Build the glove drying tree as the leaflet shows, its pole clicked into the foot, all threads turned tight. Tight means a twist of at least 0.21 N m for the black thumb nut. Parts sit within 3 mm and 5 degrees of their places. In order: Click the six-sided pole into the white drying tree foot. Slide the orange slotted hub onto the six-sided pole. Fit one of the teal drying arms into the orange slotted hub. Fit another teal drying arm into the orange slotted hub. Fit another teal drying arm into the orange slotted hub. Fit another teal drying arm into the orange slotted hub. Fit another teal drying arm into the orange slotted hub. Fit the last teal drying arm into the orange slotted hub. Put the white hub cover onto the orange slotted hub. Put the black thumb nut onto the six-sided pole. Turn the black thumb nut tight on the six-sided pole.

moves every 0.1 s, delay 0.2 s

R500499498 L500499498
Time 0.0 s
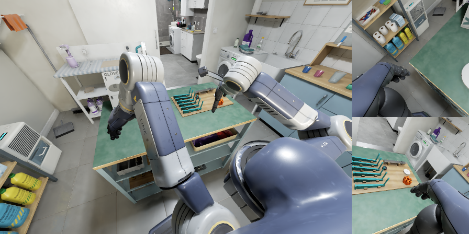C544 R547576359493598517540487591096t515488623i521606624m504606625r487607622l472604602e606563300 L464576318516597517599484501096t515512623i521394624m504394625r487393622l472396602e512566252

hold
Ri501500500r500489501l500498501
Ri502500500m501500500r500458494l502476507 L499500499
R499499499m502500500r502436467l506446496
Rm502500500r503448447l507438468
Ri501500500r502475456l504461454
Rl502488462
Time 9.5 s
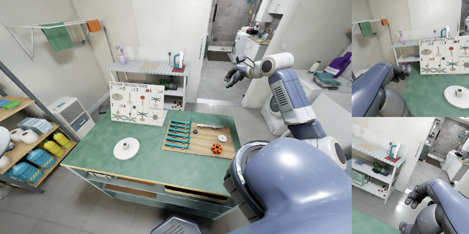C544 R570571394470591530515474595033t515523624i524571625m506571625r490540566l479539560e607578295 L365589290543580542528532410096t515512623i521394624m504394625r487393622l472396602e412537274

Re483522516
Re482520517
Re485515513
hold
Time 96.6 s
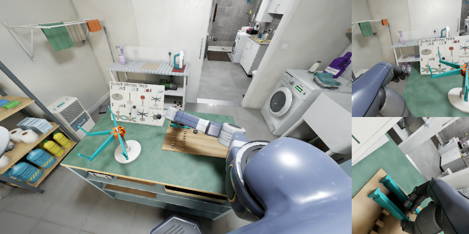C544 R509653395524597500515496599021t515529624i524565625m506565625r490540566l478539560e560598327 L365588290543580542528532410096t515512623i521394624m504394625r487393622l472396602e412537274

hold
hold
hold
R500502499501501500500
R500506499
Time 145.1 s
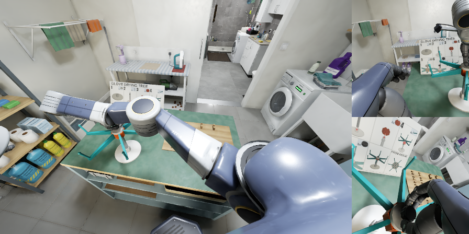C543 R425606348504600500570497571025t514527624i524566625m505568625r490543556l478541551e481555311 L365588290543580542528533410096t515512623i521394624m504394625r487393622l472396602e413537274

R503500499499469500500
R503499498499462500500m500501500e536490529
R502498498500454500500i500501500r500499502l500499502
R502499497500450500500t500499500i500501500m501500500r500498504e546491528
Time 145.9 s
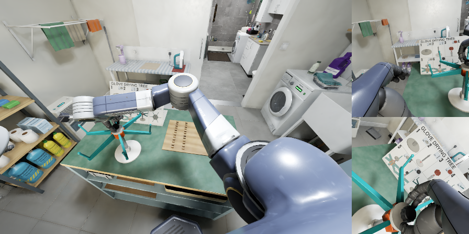C544 R426606347504600504470498595035t514522624i524572625m506572625r490541559l478540554e510548333 L365588289543580542528533410096t515512623i521394624m504394625r487393622l472396602e412537274

R502499499500456501500t500500501r500500502l500500502e529507508
R501499499500459501500r500500502
R501499500499461500500i500501500l500500502
R502500500499461500500m500501501r500500502
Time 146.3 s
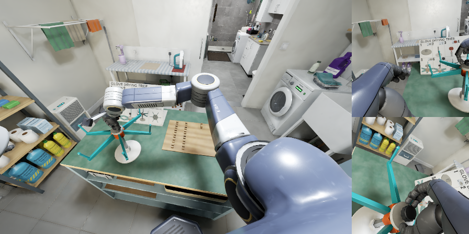C544 R426606347501600505415498552037t515521624i524573625m506573625r490539563l479539557e527550339 L365588289543580542528532410096t515512623i521394624m504394625r487393622l472396602e412537274

R502500500500460501500r500501501
R502500500500459500500r500501501e486521497
R502500499500458500500
R501500499500457500500
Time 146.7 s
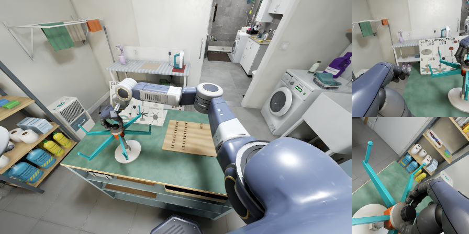C544 R426606347498600504400498495038t515521625i524573625m506574626r490539565l478539559e530561340 L365588289543580542528532410096t515512623i521394624m504394625r487393622l472396602e412537274

R501500500500458500500
R501500499500472500500
R502499498501489500500
hold
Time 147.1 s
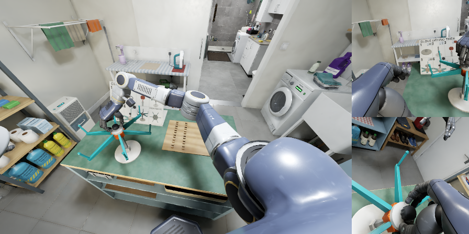C544 R426606347496600501423498437038t515521625i524574625m506574626r490540566l478539559e516565336 L365589289543580542528532410096t515512623i521394624m504394625r487393622l472396602e412537274

R503499500
Rt500505500i500498501m500496500
R501499500500501500500t500506500i500491501m500494500
R502498501t500506499i500493500
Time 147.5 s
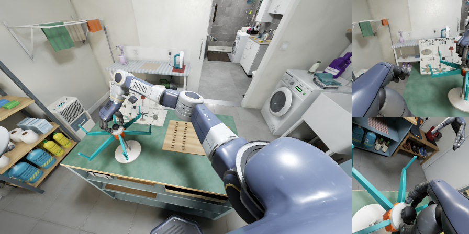C544 R426606347496600502429498429038t515521625i524574625m506574626r490540566l478539559e513565335 L365589289543580542528533410096t515512623i521394624m504394625r487393622l472396602e412537274

R502497501500501500500t500505500i500493500m500494500
R502498500t500504499i500497499m500497499
R502499500500502500500t500508498i499495499m500495498r500500498l501500498
R503499500500505500500t501512497i499494498m500494497r500500497e505498502
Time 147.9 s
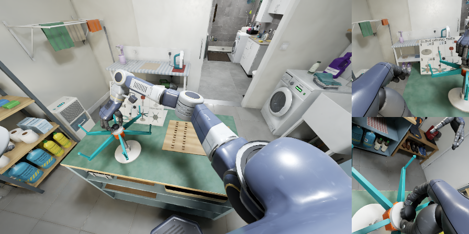C544 R427606347496600502428498430026t515527624i524567626m506569626r490540566l478539559e514565335 L365589289543580542528532410096t515512623i521394624m504394625r487393622l472396602e412537274

R502499499500519501500t501511497l501500497e522499508
R502499499501536501500t502512497i499493498m500492497r500500497
R502498499500543501500t501514496i499492498r500500497l501500498
R502498499500543501500t501515496m499491497l500500498e526487506
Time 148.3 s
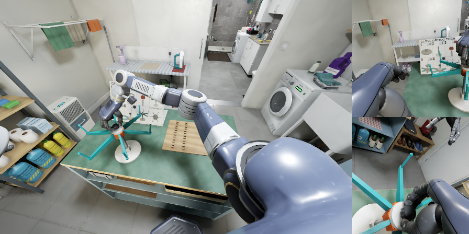C544 R427606347497600502420499440024t515528624i524566626m507568626r490540563l479539557e519564337 L365588289543580542528532410096t515512623i521394624m504394625r487393622l472396602e413537274

R501498498500542501500r500500497l500500498
R500498498500540501500l500500498e506473501
R500498499500538500500r500501497l500501498
R500499499500539500500t501512497i498493498m500492497l500501498
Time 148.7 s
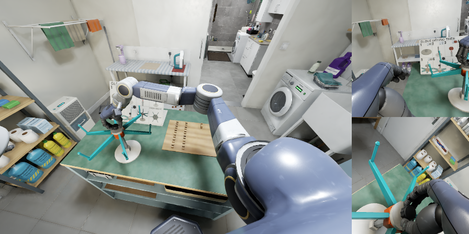C544 R427606347498600504400498500023t515529624i525566626m506568626r491540560l479539555e531559340 L365588289543580542528532410096t515512623i521394624m504394625r487393622l472396602e412537274

R500498499500542501500t501509498i498495499m500494498
R500498499500544501500r499501499l500501499
R500499499500547500500r499501499l500501499e461489487
R500499500500550500500i499494498
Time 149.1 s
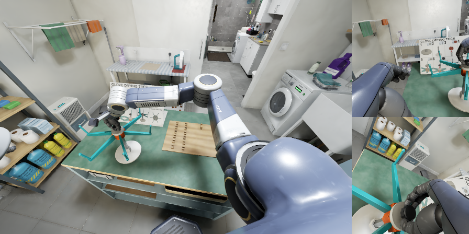C544 R426607347501600504417498556024t515529624i524566626m506568626r491541558l479540552e527550339 L365590289543580542528532410096t515512623i521394624m504394625r487393622l472396602e412538274

R500498500501551500500
R500499500501551500500t502512497i499493498m500493498r500501499l500501499e449503475
R501499501500552500500t502514496m500493497
R501499500500549500500t502515496r500502499
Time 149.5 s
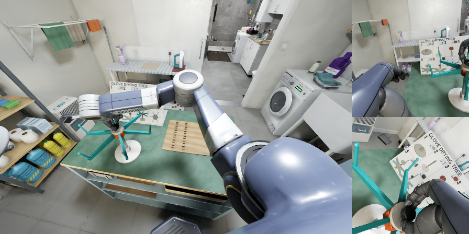C544 R426606347503600503477498597024t515528624i524566625m506568626r490542557l478541551e509546332 L365588290543580542528533410096t515512623i521394624m504394625r487393622l472396602e413537274

R501499500500540500500
R502499500500532500500t502514496
R502499500500528500500
R502499500500522500500
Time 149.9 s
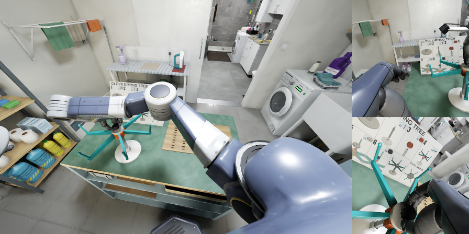C544 R425606347504600500546498589023t514528624i524566625m506568625r490543556l478542551e490551320 L365588290543580542528532410096t515512623i521394624m504394625r487393622l472396602e413537274

R502499499501511500500t503514496i499493498m499492497
R502499499501503500500
Rt503514496
hold
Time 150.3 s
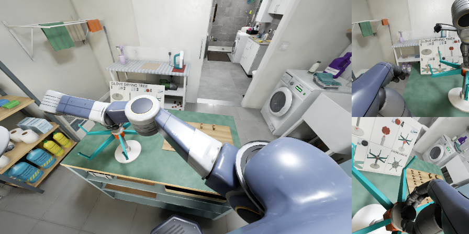C544 R425606348504600499571498570023t514529624i524566625m506568625r490543556l478542551e480554310 L365588290543580542528532410096t515512623i521394624m504394625r487393622l472396602e413537274

Rt502508498i500496499m500495499
R502499499500499500500t500501500i500499500m500499500
R502499499500498500500t500499500i500501500m500501500
R503499500500498500500t500497500i500503500m500503500
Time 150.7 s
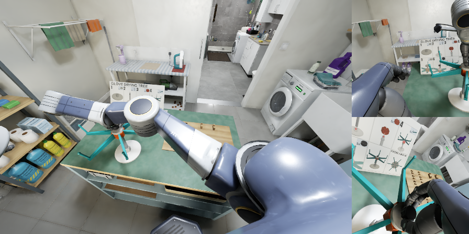C544 R425606348504600499571498570024t515529624i524566625m506569626r490543556l478542551e480554309 L365588290543580542528533410096t515512623i521394624m504394625r487393622l472396602e413537274

R503499500500492500500t500496500i500504500m500504500e508495510
R502499499500480500500t500494500i500506500m500505500r500499502l500499501
R503499498500472500500m500502500r500498504l500499503
R503499498499468500500t501496500m501500499r500496505l501498506e531489527
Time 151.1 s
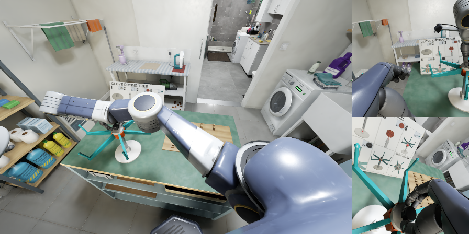C544 R425606348504600500563497577031t514525624i524570626m506572626r490543556l478542551e482553312 L365589290543580542528532410096t515512623i521394624m504394625r487393622l472396602e413537274

R503499498499460500500r500498506l501499504
R502499498500453500500r500500504e543489529
R502500498500450500500r500501503l501498503
R503499498499449500500r500500502e548496524
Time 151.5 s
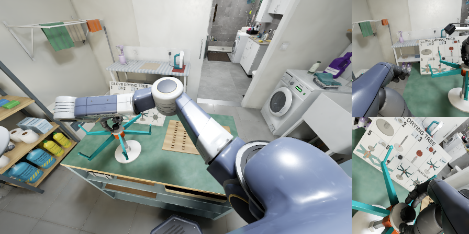C544 R426606347504600502512497599038t515521624i524573626m506573625r490540562l478540556e496548325 L365589290543580542528532410096t515512623i521394624m504394625r487393622l472396602e413537274

R503499498499449500500r500500502l500499503
R503499499499450501500r500500502e546508517
R502499499499454501500e538510512
R502499500500457501500e530511508
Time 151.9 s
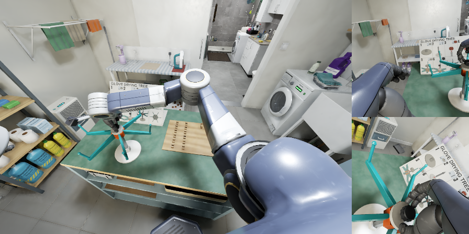C544 R426606347503600504440498580038t515520624i524573626m507573625r490540565l479538559e516546335 L365588289543580542528532410096t515512623i521394624m504394625r487393622l472396602e412537274

R502499500500460501500
R502499501499462501500
R502500501499462500500
R502500501500461500500e492526500
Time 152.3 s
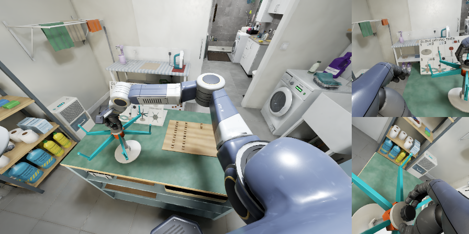C544 R426605347500600505404498528038t515520624i524573626m507573625r490541566l478539559e530551339 L365588289543580542528532410096t515512623i521394624m504394625r487393622l472396602e412537274

R501500500500460500500
R501499499500458500500
R502500500500457500500
R502500500500460500500
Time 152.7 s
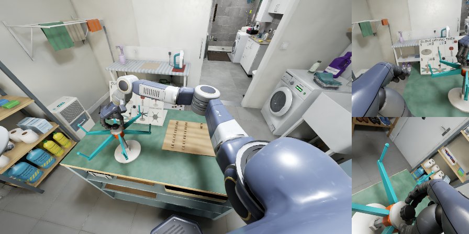C544 R427605347497600503405498469038t515520624i524573626m507573625r490541566l478539559e528562339 L365588289543580542528532410096t515512623i521394624m504394625r487393622l472396602e412536274

R501500499501475500500
hold
hold
R503499500500500500500
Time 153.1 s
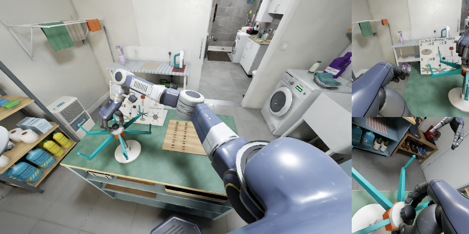C544 R427605347496600501429498430038t515520624i524573626m507573625r490541566l478539559e514564335 L365588289543580542528532410096t515512623i521394624m504394625r487393622l472396602e413536274

hold
R501499499
Rt500504500i500495500m500496500
R500499498t500505500i500494500
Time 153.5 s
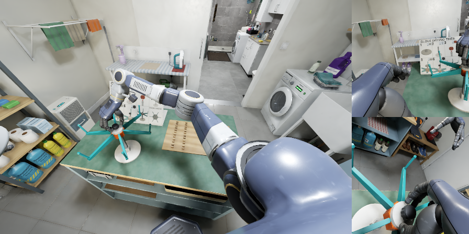C544 R427605347496600501429498430038t515520624i524573626m507573625r490541566l478539559e513564335 L365588289543580542528533410096t515512623i521394624m504394625r487393622l472396602e412536274

R500499498500501500500i500494500m500496500
Rt500504500i500494500m500496500
R501500499500501500500t500504500m500496500
R501500499500502501500m500496500
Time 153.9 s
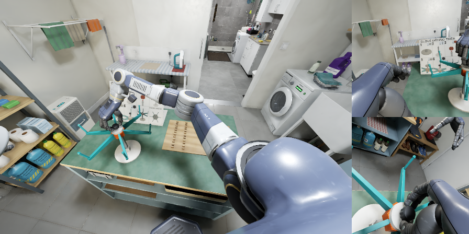C544 R426605347496600501428498430028t515525624i524567626m507569625r490541566l478539559e513564335 L365588289543580542528532410096t515512623i521394624m504394625r487393622l472396602e412536274

R502500499501506500500t500504499i499497499m500499499
R502500500501521500500t501510497i499495498m500497498r500500497l501501498e521501508
R501500500500537500500t502515496i499493498m499494498
R501499499500543501500t502515496i499492498m499494498r500500497l501501497e534493509
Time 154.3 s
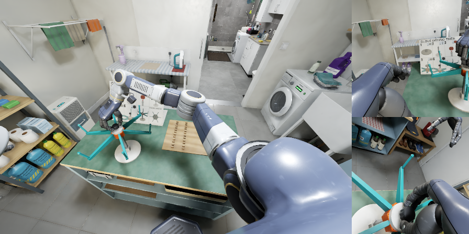C544 R426605347497600503423499436026t515526624i524565626m507567625r490541566l478539559e515564336 L365588289543580542528532410096t515512623i521394624m504394625r487393622l472396602e412536274

R501499499500543501500t501515496m499493498r500500497
R500499499500541501500r500500497l500500498
R500499499500539501500r500500497l500500498e505473500
R500499500499539501500r500500497l500500498e496477499
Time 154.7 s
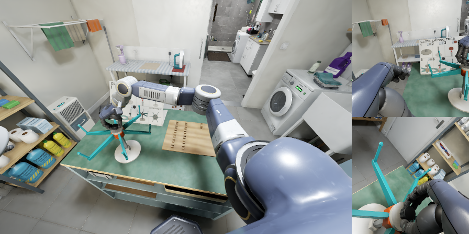C544 R426605347498600504400499494024t515527624i524565626m506567625r490541562l479540556e529561340 L365588289543580542528532410096t515512623i521394624m504394625r487393622l472396602e412537274

R500499500499540500500
R500499500500541500500r500501497l500501498
R500499500500544500500t501510497i499494498m500496498l500501498
R500499501500548501500t501511497l500501498e461488487
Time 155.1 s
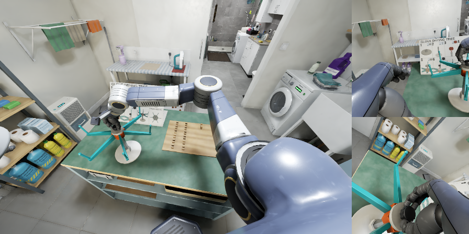C544 R426607347501600504414499551023t515527624i524565625m506567625r490540559l479540554e528553339 L365590290543580542528532410096t515512623i521394624m504394625r487393622l472396602e412537274

R500499501501550501500m500495498r499501499
R501499501501551500500t502514496l500501499
R501499501500552500500t503516496i498493498m500494498r499501499e449505475
R502499501500552500500t503517496r500501499
